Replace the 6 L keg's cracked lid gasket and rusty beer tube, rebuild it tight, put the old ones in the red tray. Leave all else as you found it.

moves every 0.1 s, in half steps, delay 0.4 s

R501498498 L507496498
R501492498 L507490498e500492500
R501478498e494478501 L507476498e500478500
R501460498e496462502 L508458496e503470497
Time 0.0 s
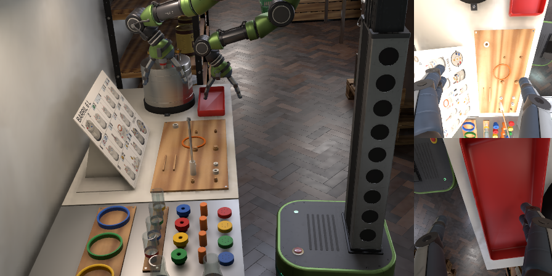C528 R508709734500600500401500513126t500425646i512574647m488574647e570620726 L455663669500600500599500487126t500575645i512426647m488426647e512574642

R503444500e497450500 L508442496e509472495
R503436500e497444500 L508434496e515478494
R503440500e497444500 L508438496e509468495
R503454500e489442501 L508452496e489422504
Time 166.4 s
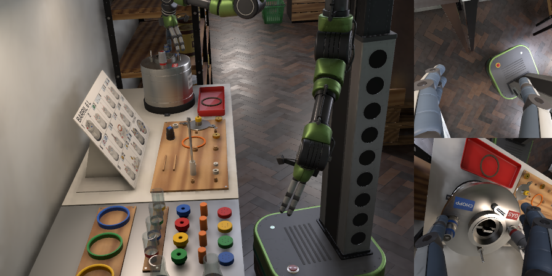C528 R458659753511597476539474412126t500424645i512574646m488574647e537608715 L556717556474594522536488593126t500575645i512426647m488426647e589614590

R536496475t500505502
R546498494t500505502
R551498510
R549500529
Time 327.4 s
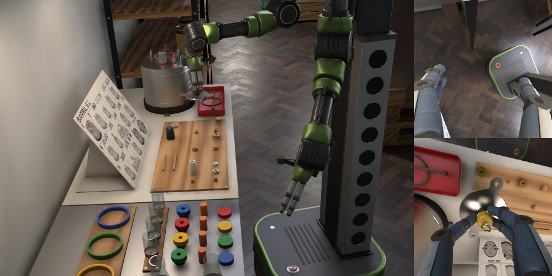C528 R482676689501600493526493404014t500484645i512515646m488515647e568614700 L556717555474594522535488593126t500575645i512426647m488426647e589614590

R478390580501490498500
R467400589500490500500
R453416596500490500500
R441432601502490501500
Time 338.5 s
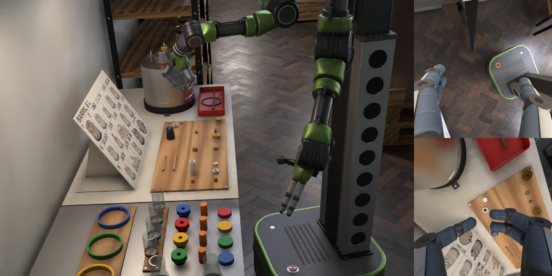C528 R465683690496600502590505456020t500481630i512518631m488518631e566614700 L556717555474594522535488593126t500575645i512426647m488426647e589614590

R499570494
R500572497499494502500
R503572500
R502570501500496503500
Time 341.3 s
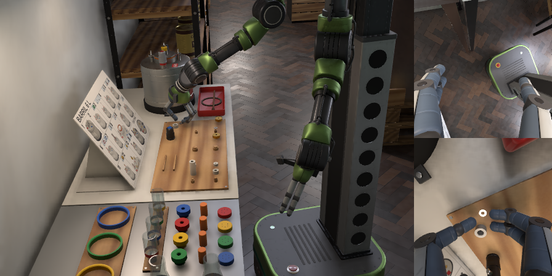C528 R464715687495600502594506466020t500481630i512518631m488518631e553613697 L556717555474594522535488593126t500575645i512426647m488426647e589614590

R502504501
R502502501
hold
hold
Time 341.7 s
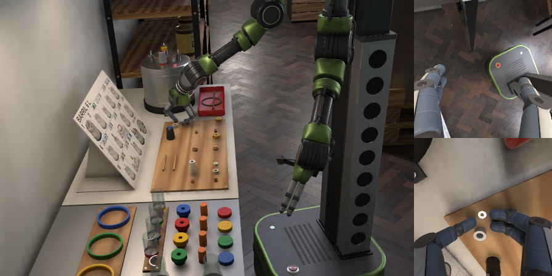C528 R464718687495600502594506466020t500481630i512518631m488518631e552613696 L556717555474594522535488593126t500575645i512426647m488426647e589614590

hold
R502502501
hold
Ri500499500
hold
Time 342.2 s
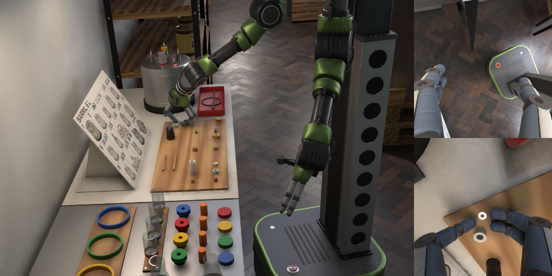C528 R464718687495600502594506466020t500481630i512518631m488518631e551613696 L556717555474594522535488593126t500575645i512426647m488426647e589614590

hold
Rt500505500i500495500m500495500
hold
Rt500505500i500495500m500495500
Rt500505500i500495500m500495500
Rt500505500i500495500m500495500
Rt500505500i500495500m500495500
Rt500505500i500495500m500495500
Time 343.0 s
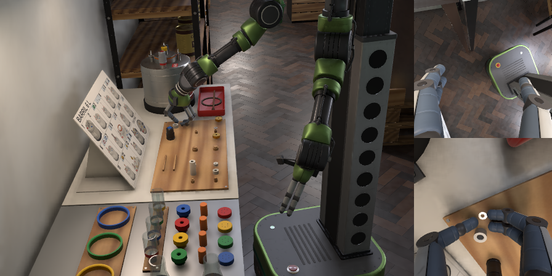C528 R463718687494600502594506466011t500485630i512513630m488514631e551613696 L556717555474594522535488593126t500575645i512426647m488426647e589614590

Rt500499500i500499500m500495500
Rt500501499i500498499m500500499
Rt500504498i500497498m500500499
Rt500505497i500497498m500500498
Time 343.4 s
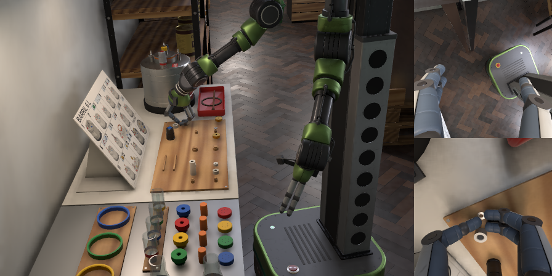C528 R463718687494600502594506466003t500489630i512510631m488508631e551613696 L556717555474594522535488593126t500575645i512426647m488426647e589614590

Rm500499499
Ri500496498
Rt500504498
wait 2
R504498501
R504494501
R503486500
R500478500
R500474500
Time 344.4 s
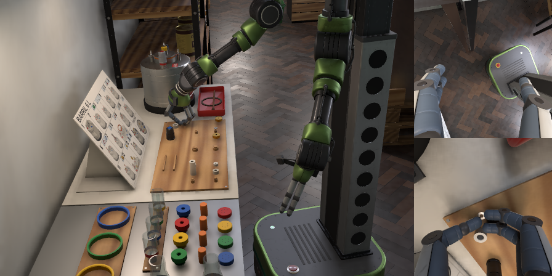C528 R463718687495600502594506466001t500490629i512510631m488506629e551613696 L556717555474594522535488593126t500575645i512426647m488426647e589614590

R502476501
R502482501
hold
hold
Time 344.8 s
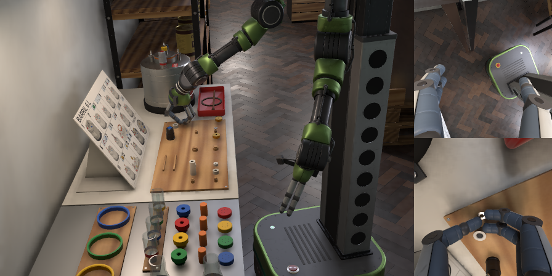C528 R464716687495600502594506466001t500490629i512510631m488506629e553613697 L556717555474594522535488593126t500575645i512426647m488426647e589614590

hold
hold
hold
hold
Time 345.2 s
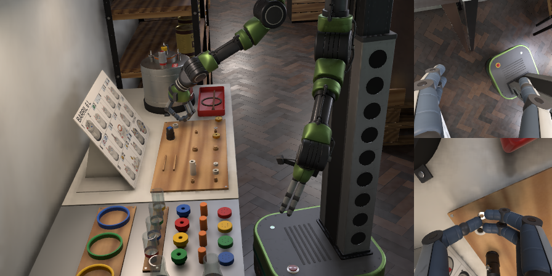C528 R464713687495600502594506466001t500490629i512510631m488506629e555613697 L556717555474594522535488593126t500575645i512426647m488426647e589614590

R502466501500502500500
R503432503500506500500
R504394508500514500500
R509374515498520499500
R512364523498526499500
R514362530498532499500
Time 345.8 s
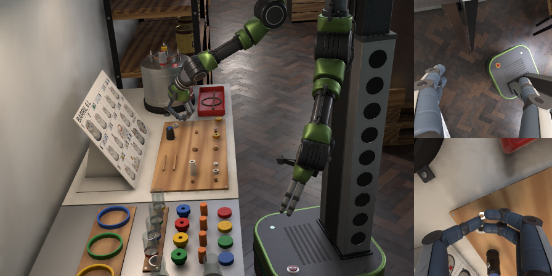C528 R463709687495600502593506465001t500490629i512510631m488506629e557614698 L556717555474594522535488593126t500575645i512426647m488426647e589614590

R517362539501538498500
R517364545501542498500
R518366551501544498500
R516370557500546500500
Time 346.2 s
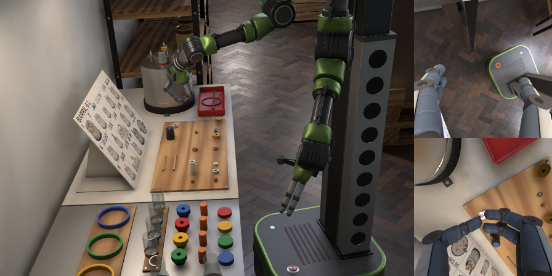C528 R465688690495600502588505453001t500490629i512510631m488506629e565614700 L556717555474594522535488593126t500575645i512426647m488426647e589614590

R508378563500548500500
R494388570501550498500
R478402578501550498500t500503499i500495497
R462414582501550498500
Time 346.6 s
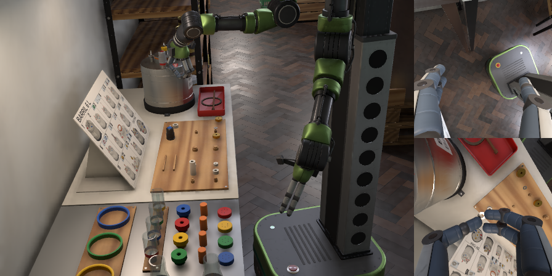C528 R467667698496600503574505433001t500490629i512510631m488506629e568614700 L556717555474594522535488593126t500575645i512426647m488426647e589614590

R447432588500550500500
R434446594500550500500
R421462598500548500500
R411472600501548498500
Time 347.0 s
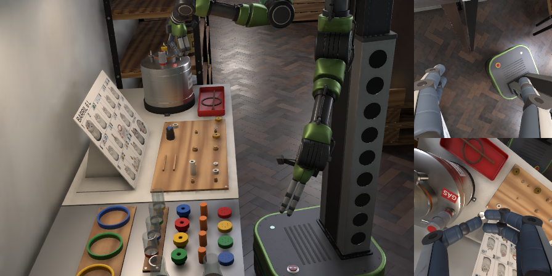C528 R465650709497600504553505415001t500490630i512510631m488506629e560614700 L556717555474594522535488593126t500575645i512426647m488426647e589614590

R404482602501546498500
R402490601501546498500
R406508596502546501500
R416528584502546501500
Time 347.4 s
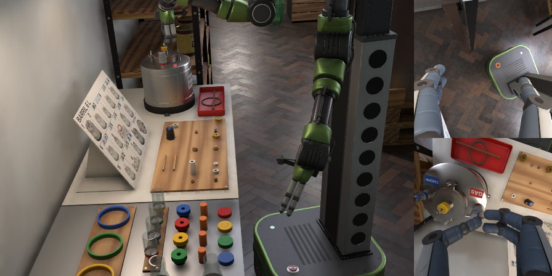C528 R453643725498600504528505404001t500490630i512510631m488506629e542611702 L556717555474594522535488593126t500575645i512426647m488426647e589614590

R445554558502536501500
R473570530502524501500
R495568509
R502552501
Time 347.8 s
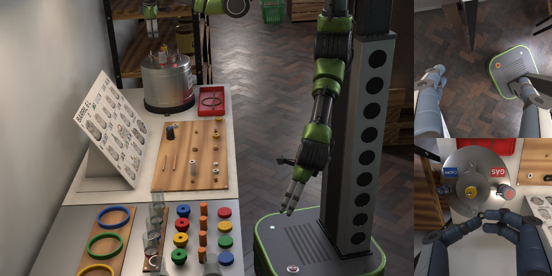C528 R437643740500600505502505400001t500490630i512510631m488506629e521602707 L556717555474594522535488593126t500575645i512426647m488426647e589614590

R503530500
hold
hold
hold
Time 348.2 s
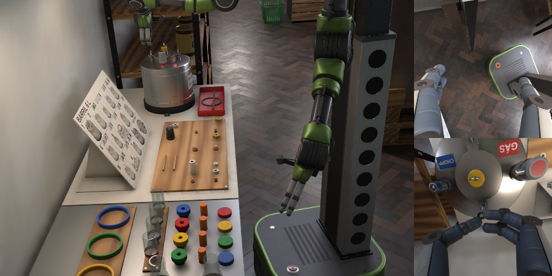C528 R433654744501600505492505400001t500490630i512510631m488506629e517598709 L556717555474594522535488593126t500575645i512426647m488426647e589614590

hold
hold
hold
hold
R501498498
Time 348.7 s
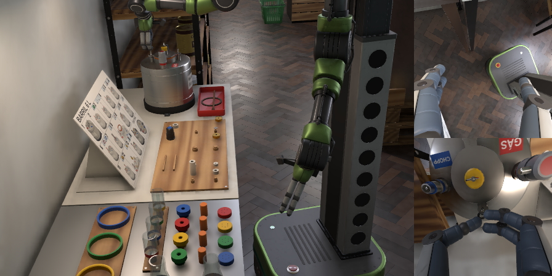C528 R433656744501600505492505400001t500490630i512510631m488506629e517598709 L556717555474594522535488593126t500575645i512426647m488426647e589614590

R501500498
R501502498
R501504498
R501506498
R503508500
R503510500
R503512500
R503510500
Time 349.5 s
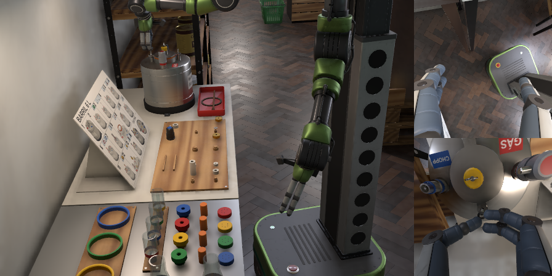C528 R433657744501600505492505400001t500490630i512510631m488506629e516598709 L556717555474594522535488593126t500575645i512426647m488426647e589614590

Rt500504497
R503506500
hold
Rt500502499i500497499
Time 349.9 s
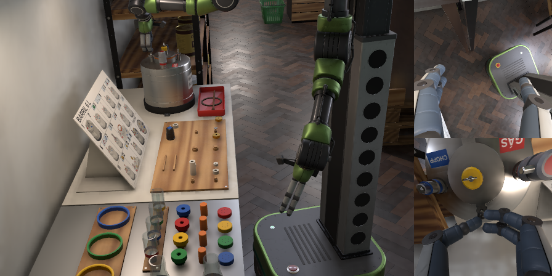C528 R433658744500600505492505401000t500490629i512510630m488506629e516598709 L556717555474594522535488593126t500575645i512426647m488426647e589614590

hold
hold
R503506500
R503508500
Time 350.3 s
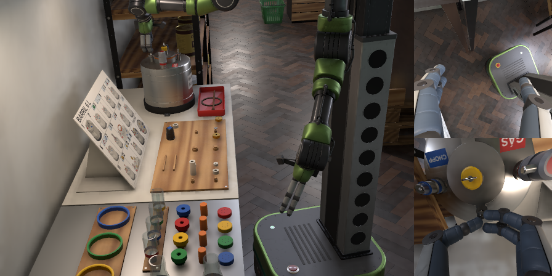C528 R433659744500600505492505401000t500491628i512509630m488506629e516598709 L556717555474594522535488593126t500575645i512426647m488426647e589614590

R503510500
hold
R503510500
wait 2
R502500501
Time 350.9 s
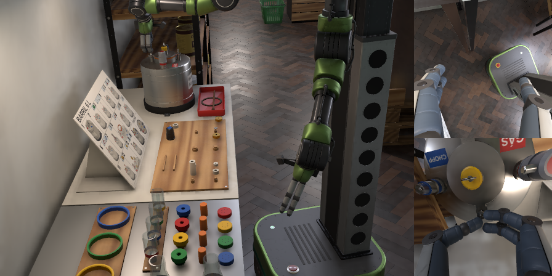C528 R433659744500600506491506401000t500491628i512509630m488506629e516598709 L556717555474594522535488593126t500575645i512426647m488426647e589614590

hold
hold
hold
hold
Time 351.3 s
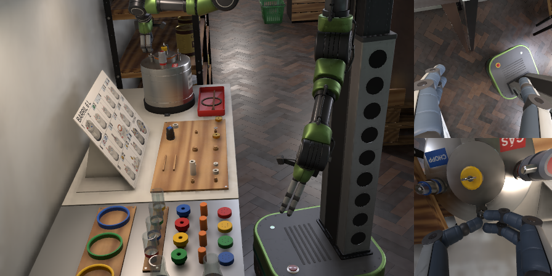C528 R433659744500600506491506401000t500491628i512509630m488506629e516598709 L556717555474594522535488593126t500575645i512426647m488426647e589614590

hold
R503498500
hold
hold
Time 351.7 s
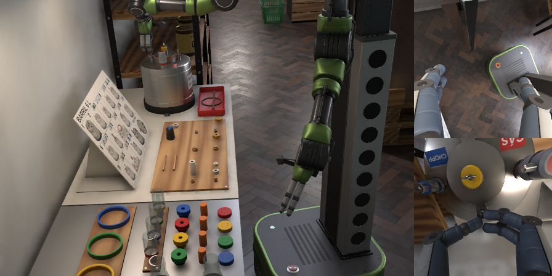C528 R432659744500600505492505401000t500491628i512509630m488506629e516598709 L556717555474594522535488593126t500575645i512426647m488426647e589614590

hold
Rt500502499
Rt500501500i500498499m500502501
Rt500495501i500503500m500506502
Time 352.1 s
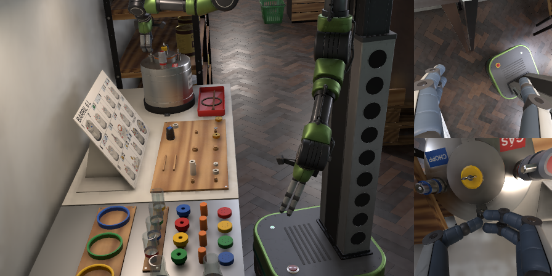C528 R433659744501600505492505400000t500491628i512509630m488506629e516598709 L556717555474594522535488593126t500575645i512426647m488426647e589614590

Rt500491501i500507500m500511502
Rt500490501i500509500m500510501
hold
Ri500503500
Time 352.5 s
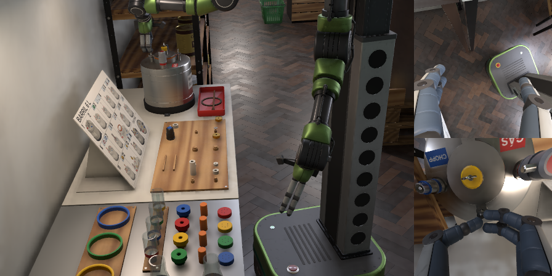C528 R433659744501600505492505400000t500491628i512509630m488507629e516598709 L556717555474594522535488593126t500575645i512426647m488426647e589614590

hold
hold
hold
R503498500
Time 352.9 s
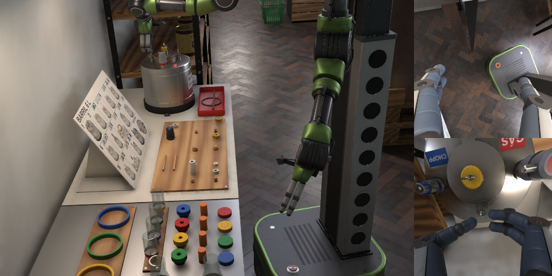C528 R433659744501600505492505400020t500481630i512518630m488517631e516598709 L556717555474594522535488593126t500575645i512426647m488426647e589614590

R506494499
R506484499
R504474498
R503466500
R503464500
R503470500
R503478500
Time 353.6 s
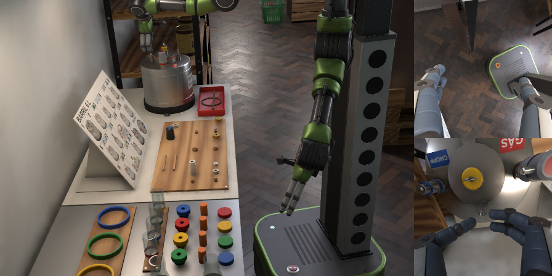C528 R433657744501600505492505400020t500481630i512518630m488517631e517598709 L556717555474594522535488593126t500575645i512426647m488426647e589614590

hold
hold
R500496500
hold
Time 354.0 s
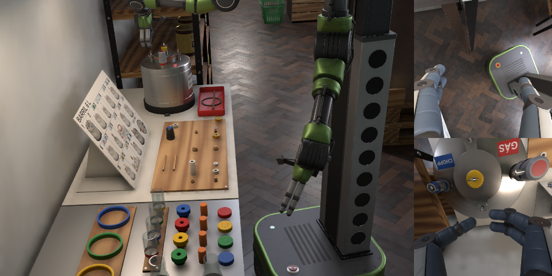C528 R433652744500600505492505400020t500481630i512518630m488517631e517599709 L556717555474594522535488593126t500575645i512426647m488426647e589614590

hold
R503498500
hold
hold
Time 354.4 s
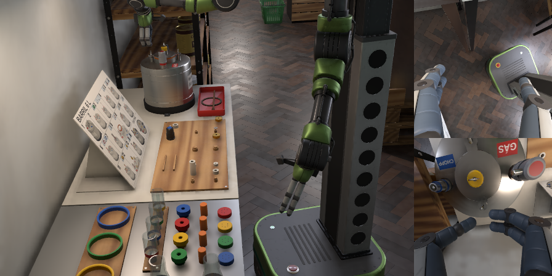C528 R433651744500600505492505400020t500481630i512518630m488517631e517598709 L556717555474594522535488593126t500575645i512426647m488426647e589614590

hold
R508506499500506500500
R515516497500510500500
R522532495500514500500
R523542493500514500500
R518542497500512500500
R511534499
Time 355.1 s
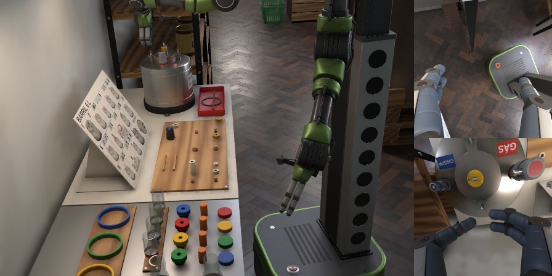C528 R433652744501600505490505401020t500481630i512518630m488517631e517599709 L556717555474594522535488593126t500575645i512426647m488426647e589614590

R506520499
hold
hold
hold
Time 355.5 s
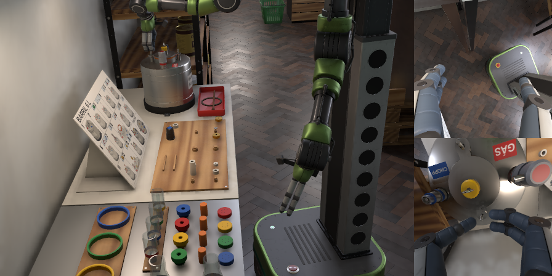C528 R436657743501600505484505402020t500481630i512518630m488517631e518599709 L556717555474594522535488593126t500575645i512426647m488426647e589614590

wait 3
R503502500
R503506500
R503510500
R502512501
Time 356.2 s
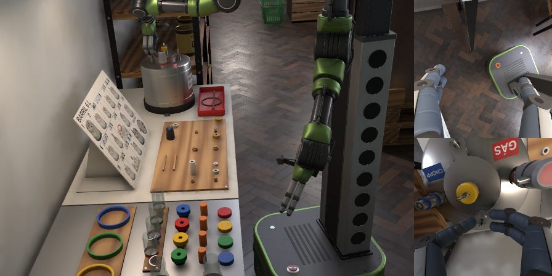C528 R437660743501600505482505402020t500481630i512518630m488517631e518599709 L556717555474594522535488593126t500575645i512426647m488426647e589614590

R500510500
hold
R503504500
hold
